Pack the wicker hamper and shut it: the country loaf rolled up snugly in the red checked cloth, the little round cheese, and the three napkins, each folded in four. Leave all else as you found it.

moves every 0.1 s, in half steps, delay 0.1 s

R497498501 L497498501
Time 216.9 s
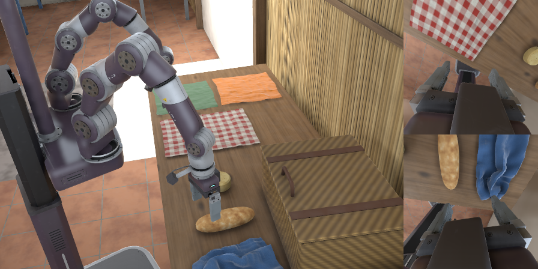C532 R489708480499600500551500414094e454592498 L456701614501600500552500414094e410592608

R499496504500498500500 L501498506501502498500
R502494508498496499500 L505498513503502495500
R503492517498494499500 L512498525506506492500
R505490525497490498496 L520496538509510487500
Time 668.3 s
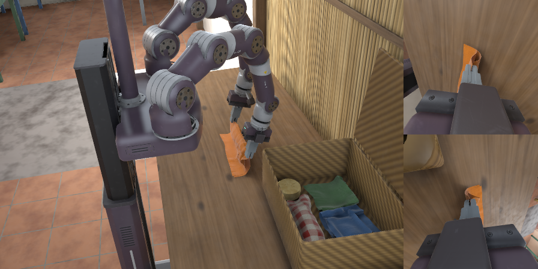C532 R528731570470595495406470485002e525612553 L518729634470595495594530515003e518608627

R522518500499500497500 L522518503
R522520500 L522518503
R522520500 L520518502
R522518500 L520520502
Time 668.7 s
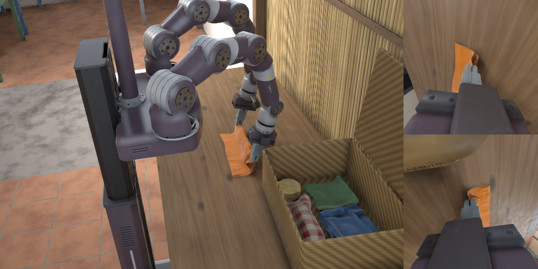C532 R532735571471596495406471485002e527616553 L522733635470595495594530515003e520612627

R522520500 L520520502
R522520500 L522518503
R522518500 L522518503
R522518500 L520518502
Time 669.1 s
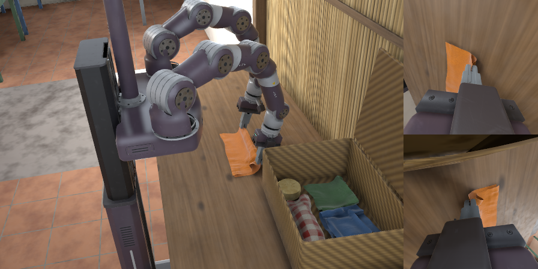C532 R538740572471596495406471485002e529624552 L528738636470595495594530515003e522619627

R523516502 L520516502
R523516502 L522514503
R526516501 L522516503
R524514500 L525516503
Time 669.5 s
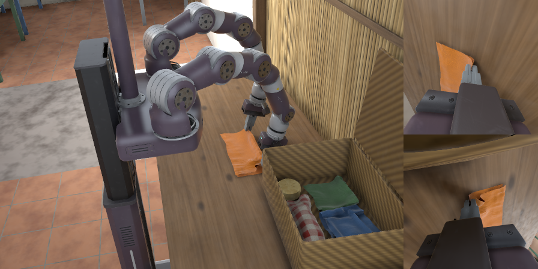C532 R543744573471596495406471485002e530630551 L533742636470595495594530515003e523625626

R524512500 L525514503
R519510501 L519508501
R513506499 L512504501
R506502499
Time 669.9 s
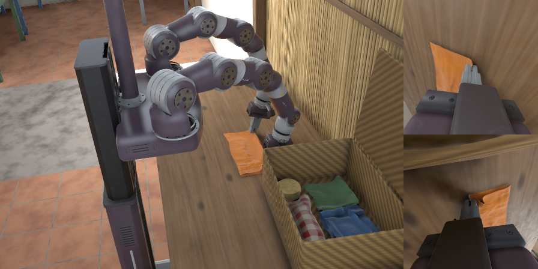C532 R548746573471596495406471485002e531636549 L538745637471595495594530515003e524629625

L500500500
hold
R498498496
R498498496500500500510 L498498499501502498504
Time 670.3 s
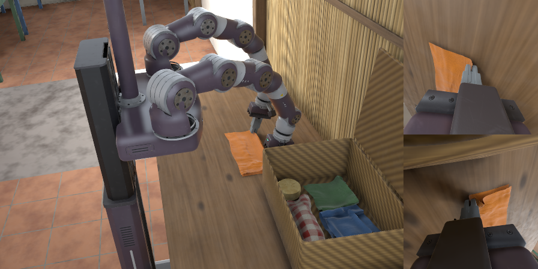C532 R548746573471596495405471485002e531636549 L538745637471596495594530515003e524629625

R498498496500500500505
R499498497500500500511 L497496498500500500509
hold
R498496499 L498496499
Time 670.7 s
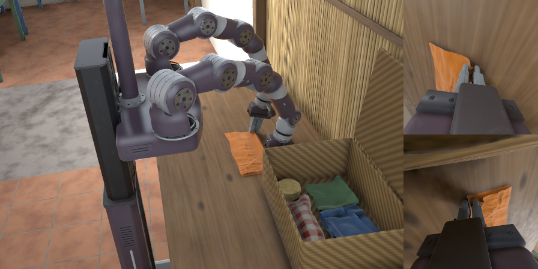C532 R548747573471596495406471485013e531636549 L538745637471596495594529515014e524629626

hold
hold
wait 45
R499498497500500500508 L499498497500500500508
hold
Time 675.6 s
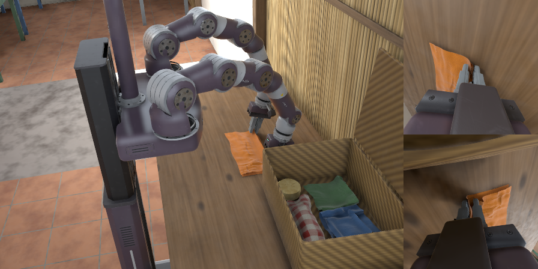C532 R548746573471596495406471485013e531636549 L538745637471596495594529515022e524629626

L498496499
R498496499 L498496499
R498496499503500499503 L498496499500500500503
L499496497501500498500
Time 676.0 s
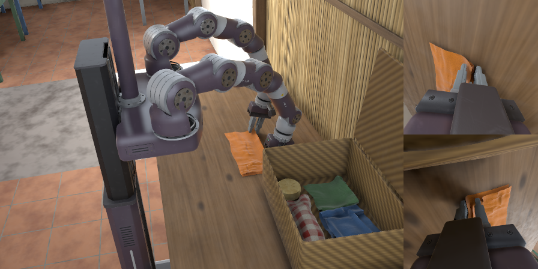C532 R548746573471596495406471485024e531636549 L538745637471596495594529515025e524629626

R502498497501500498500 L502496497
R510496500501500496500 L510498500501500496500
R519496501500500493500 L518496503500500493500
R525496503501500488500 L523496502502500490500
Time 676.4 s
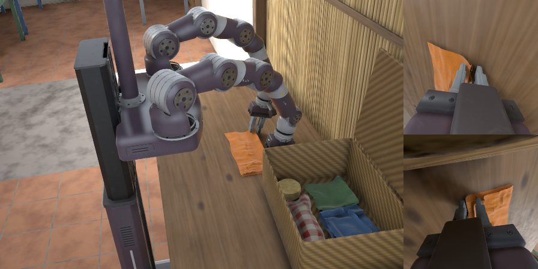C532 R550746574473596496405473485024e531635549 L540745638473596496595527515025e524629625

R528498502502500487503 L528496502502500487503
R526496501502500487500 L528496502503500485500
R523496502503500485500 L525496503503500485500
R516494501503500485500 L516494501502500487500
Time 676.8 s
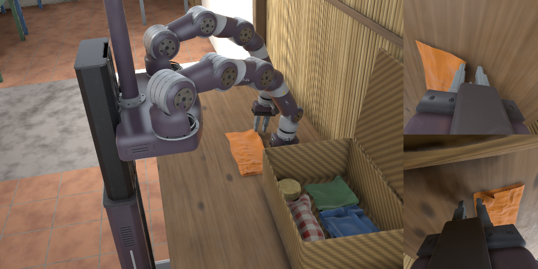C532 R556746575484599497403484484027e532634549 L546744639484599498597516515028e524627625

R510490500502500487506 L507490500502500487506
R503480499502500487500 L504480498502500487500
R499470497502500487504 L499468497502500487504
R497460498501500488500 L497460498501500488500
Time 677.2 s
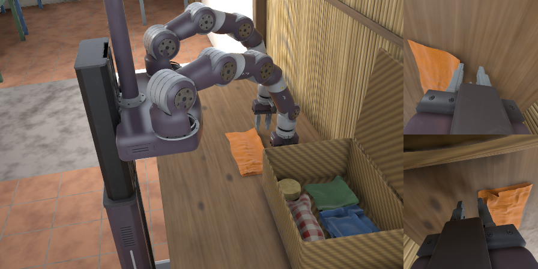C532 R558743575492600499402492484037e531629550 L548741639492600499598508516038e523623626

R497458498501500488503 L497458498502500490500
R497464498501500491500 L499464497501500491500
R498474496501500496500 L499474497
L498486499
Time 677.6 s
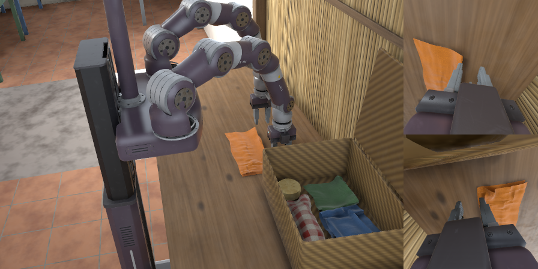C532 R557735575500600500401500484040e530617551 L548733639500600500599500516038e521613626

L498496499500500500503
hold
hold
hold
hold
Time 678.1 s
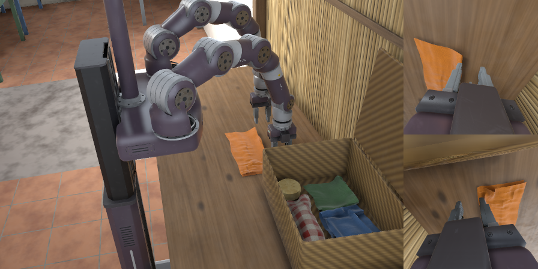C532 R558734575500600500401500484040e530617551 L548733639500600500599500516041e521612626

R496496499500498500500 L497494501
R494496501500494500504 L494492505500500500503
R491494503500486500500 L490490510
R485494507501480498508 L487488515
R483492510501476498500 L484484520
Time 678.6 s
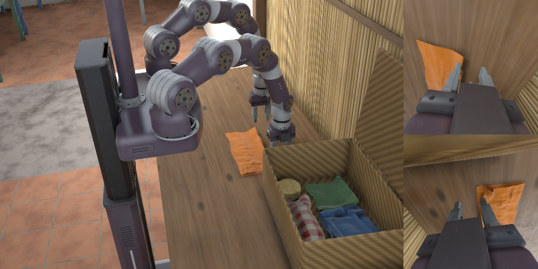C532 R557734575500600500402500479044e529617551 L547732640500600500599500516044e521611627

R482492512500472500504 L482480526501500498505
R479492512500468500500 L481478528
R476492513500466500505 L480478530500500500503
R476492513500464500500 L480476530
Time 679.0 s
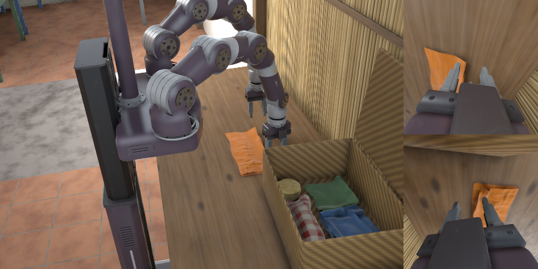C532 R552732579500600500410500456057e526614554 L543728647501600500599499516052e517607632

R475492515500464500505 L478476528
R477494516500466500500 L479476527
R478494514500468500504 L480478525502500501504
R478496514500468500500 L481480524
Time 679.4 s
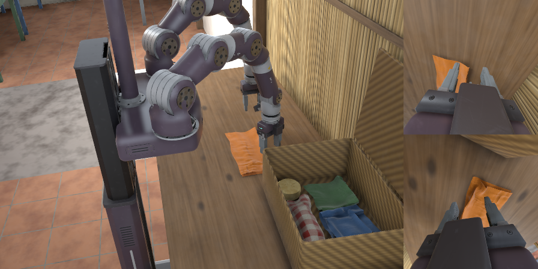C532 R548731582501600500425500434066e523613557 L538723653500600500599500516056e513603636

R478498514500470500504 L485482519500500500500
R479498517502470501500 L486480517
R479498520502470501504 L484480516
R478498521500468500500 L483480515
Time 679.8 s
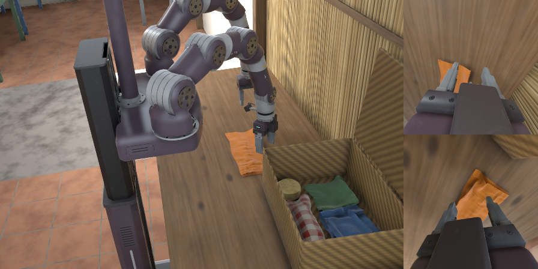C532 R543731586500600500442500418074e520613559 L535719658500600500599500515056e510599638

R477500523500466500505 L485480514500500500503
R477500526500466500500 L485480514
R477500526500464500504 L485480514
R477500526500462500500 L485480514
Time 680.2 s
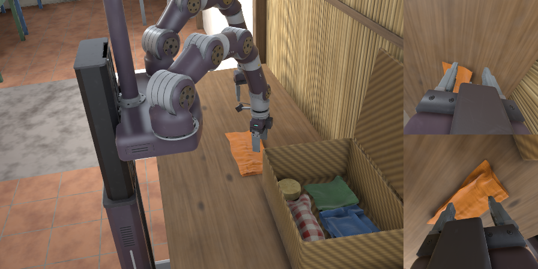C532 R539731591500600500461500408079e517614562 L532716661501600500599500516059e507597640

R477500526502464501504 L486482513
R477500526502466501500 L486480513
R479500524500468500503 L488482511
R481498521501470498500 L489484509
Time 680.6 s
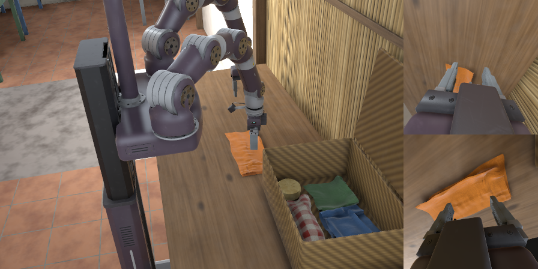C532 R535732597500600500488500401087e513616565 L529712665501600500599500515059e505594641

R482500519501472498500 L489484509
R486500517500478500500 L491486506
R488500514500482500503 L492490504
R492498509502488501500 L493492503
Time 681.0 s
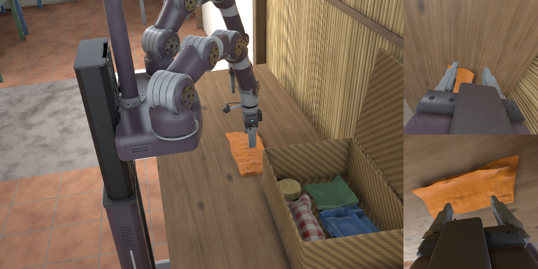C532 R531732602500600500510500401093e510618567 L527709667500600500599500515059e502591642

R493498503502492501500
L498496499
R498498499
hold
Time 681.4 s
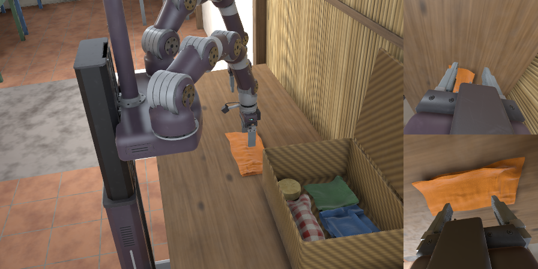C532 R530732603500600500516500401093e509618567 L527709668500600500599500515059e502591642

hold
R498504499
R498510499
R498518499
R498524499
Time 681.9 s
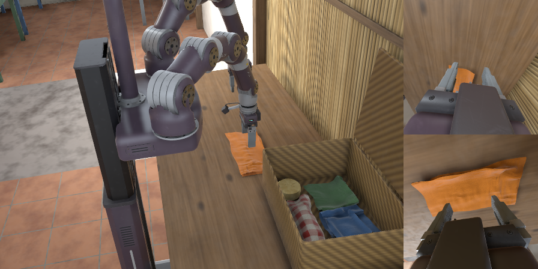C532 R530733603500600500516500401093e509619568 L527709668500600500599500516059e502591642

R499530502
R499534502500502500500
R499536502
R499534502
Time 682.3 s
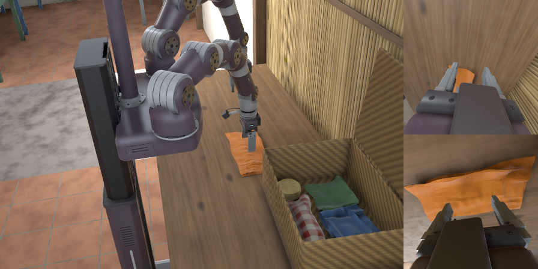C532 R530741604500600500515500401093e509629568 L527709668500600500599500516059e502591642

R499530502
R499528502501502498500
R498520499
R498512499
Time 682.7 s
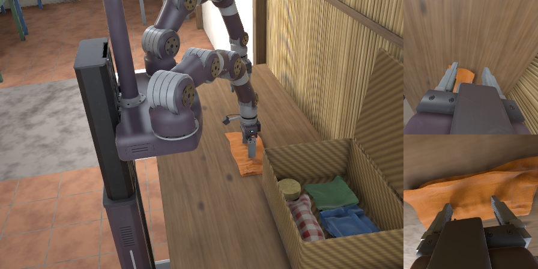C532 R530747605500600499514499401093e509635567 L527709668500600500599500516059e502591642

hold
R499502497500500500491
hold
hold
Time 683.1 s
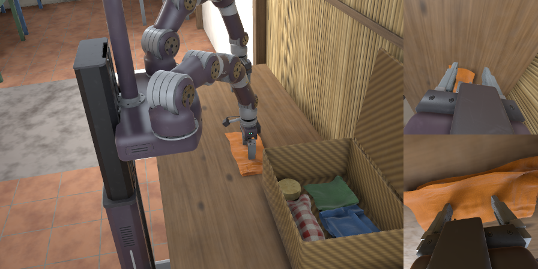C532 R530749605500600500514500401093e509637567 L527709668500600500599500516059e502591642

hold
hold
hold
hold
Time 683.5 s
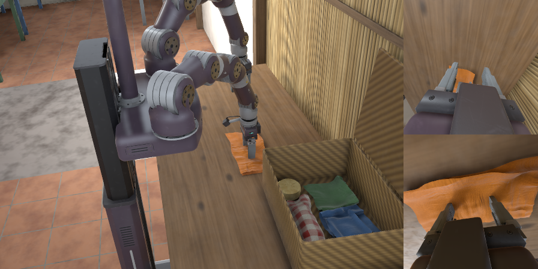C532 R530749605500600500514500401084e509637567 L527709668500600500599500516059e502591642

R498502496500500500492
hold
R498502496500500500497
hold
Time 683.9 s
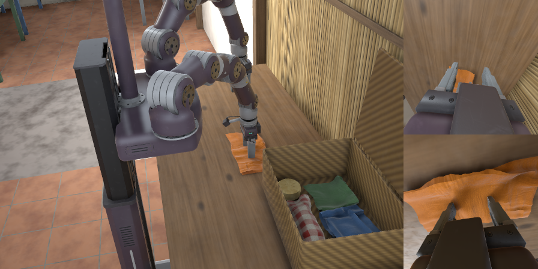C532 R530749605500600500514500401074e509637567 L527709668500600500599500516059e502591642

R496502495500500500494
hold
hold
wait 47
R498502496500500500490
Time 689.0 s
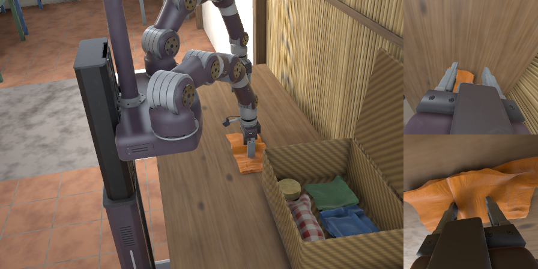C532 R530749605500600500514500401068e509636567 L527709668500600500599500516059e502591642

hold
hold
hold
R495502497500500500492
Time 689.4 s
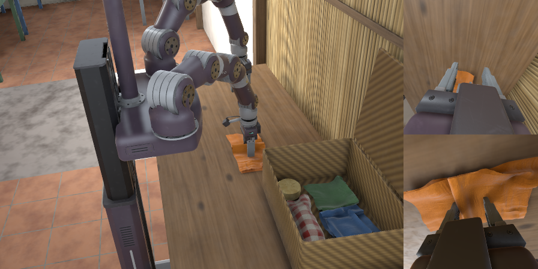C532 R530749605500600500514500401058e509636567 L527709668500600500599500516059e502591642

hold
R498502496
hold
R498502496502500501492
hold
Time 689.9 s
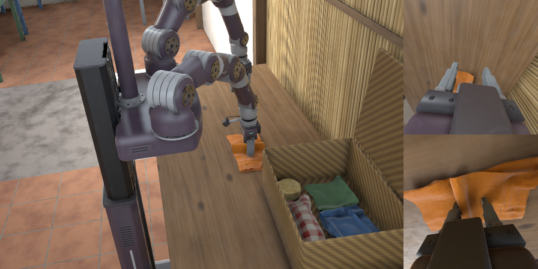C532 R530749605500600500514500401042e509636567 L527709668500600500599500516059e502591642

R498502496500500500500
hold
hold
hold
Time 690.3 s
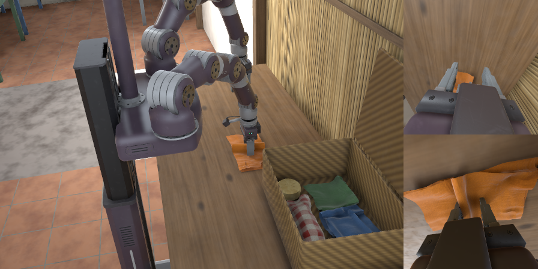C532 R530749605500600500514500401042e509636567 L527709668500600500599500516059e502591642

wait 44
R498502496500500500491
hold
hold
hold
R498502496500500500492
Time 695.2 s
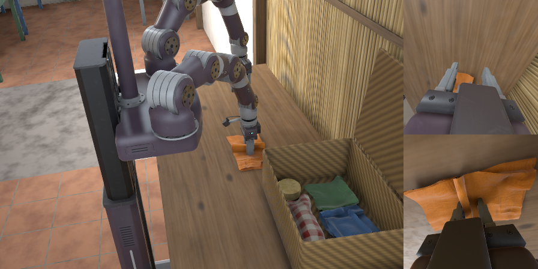C532 R530749605500600500514500401033e509636567 L527709668500600500599500516059e502591642

hold
R498502496500500500497
hold
R498502496500500500493
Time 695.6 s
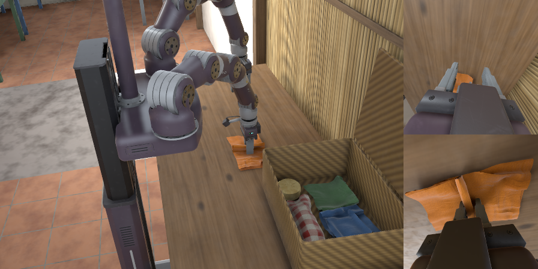C532 R530749605500600500514500401023e509636567 L527709668500600500599500516059e502591642

hold
R496502495
hold
R496502495500500500492
R496502495500500500492
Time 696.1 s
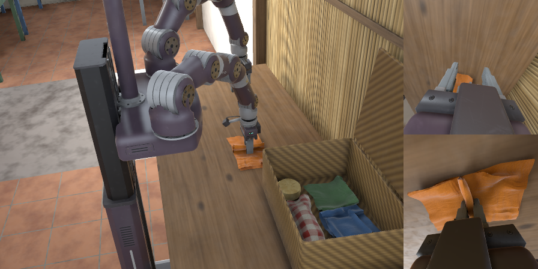C532 R530749605501600500514500401010e509636567 L527709668500600500599500516059e502591642

R496502495500500500495
R496502495500500500495
R498502496
hold
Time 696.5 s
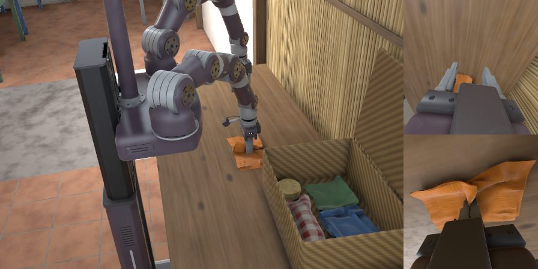C532 R530749605501600500514500401006e509636567 L527709668500600500599500516059e502591642

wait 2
R498498496
R498492496
R498484496
R497476498
R497470498
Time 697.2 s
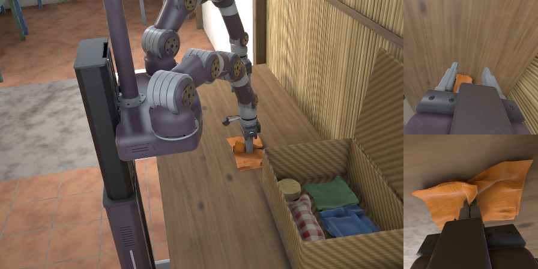C532 R530747605501600500514500401006e509634567 L527709668500600500599500516059e502591642

R498466499
R499466497
R499466497
R499468497
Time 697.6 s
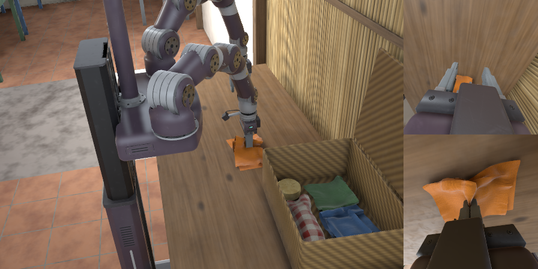C532 R530740605501600500514500401006e509626568 L527709668500600500599500516059e502591642

R497472498
R497480498
R498486499
hold
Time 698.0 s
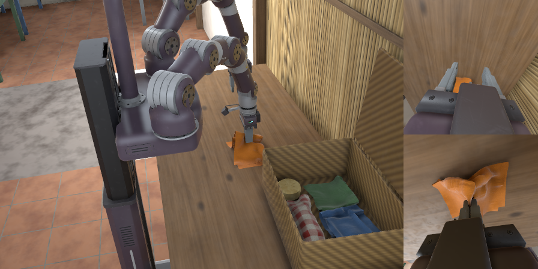C532 R530735605501600500514500401006e509621568 L527709668500600500599500516059e502591642

hold
hold
R498492496
R498484496
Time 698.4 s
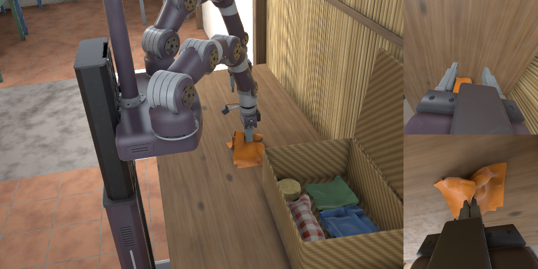C532 R530735605500600500514500401006e509621568 L527709668500600500599500516059e502591642

R498472496
R498464496
R498454499
R498448499
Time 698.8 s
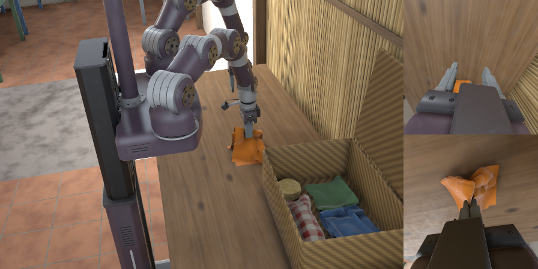C532 R530727605501600500514500401006e509614567 L527709668500600500599500516059e502591642

R499444497
R498442496
R498442496
R498444496
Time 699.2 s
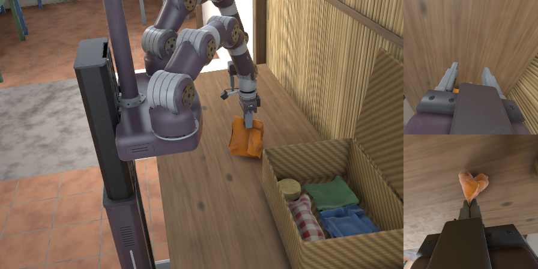C532 R530717605501600500514500401006e508606566 L527709668500600500599500516059e502591642

R499450494
R499454494
R500454490
R503454485
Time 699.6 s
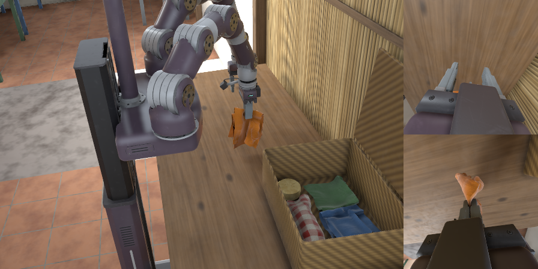C532 R530705604501600500514500401006e507594563 L527709668500600500599500516059e502591642

R506454477
R507452473499502502500
R507450469
R508450467500502500500
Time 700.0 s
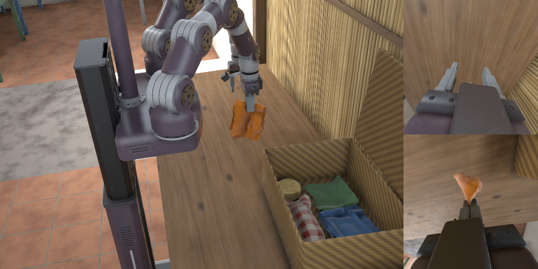C532 R532695599500600500513500401006e507585558 L527709668500600500599500516059e502591642

R511450464
R512450462500502500500
R511452459
R511456459497502501500
